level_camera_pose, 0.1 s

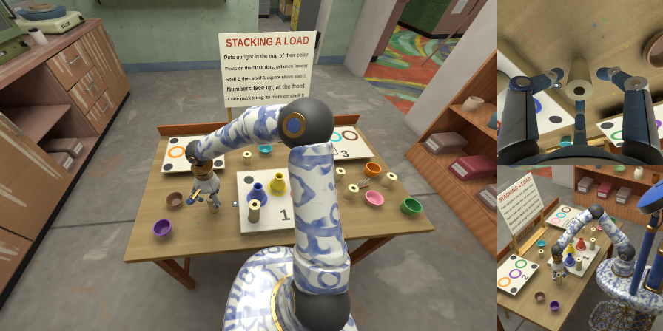R -145 645 399, 0 100 1, -58 -1 81, 58, tips 0 -37 147, 32 19 147, -32 19 147. Base. Head -6 49. Camera 737, 0 75 66, 100 0 0
R464661350500600501442499581058t500500500i500500500m500500500 B500500500 E500500

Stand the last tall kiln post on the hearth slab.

R464661350500600501442499581046t500509500i493496500m508495500
